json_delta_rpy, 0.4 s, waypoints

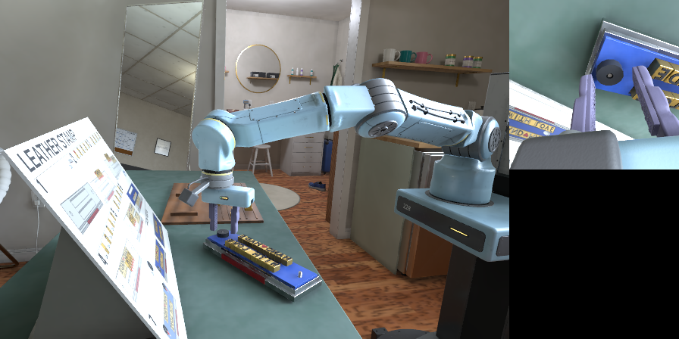R 759 67 48, 0 0 -100, -87 50 0, 35. Base. Camera 842 710 312, -24 -95 -21, -97 24 4

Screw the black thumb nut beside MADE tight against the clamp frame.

{"arm": {"position": {"x": 0.8, "y": 14.4, "z": 0.9}, "rotation": {"roll": 0.4, "pitch": 0.0, "yaw": 52.1}}, "base": {"forward": 0.0, "left": -0.2, "turn_left": 0.0}}
